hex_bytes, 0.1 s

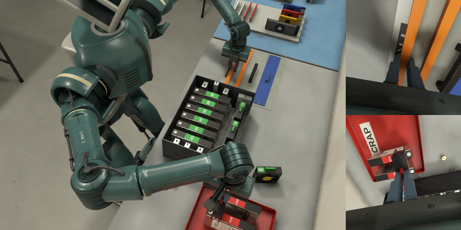R 127 788 301, 0 100 1, -92 0 40, 5. L 261 1001 979, 1 100 0, 91 -1 -41, 15. Base. Camera 1017, -1 81 58, 100 1 0

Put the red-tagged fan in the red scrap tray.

9387BF82580580B7FEFFF800800800800800800FFF800800800
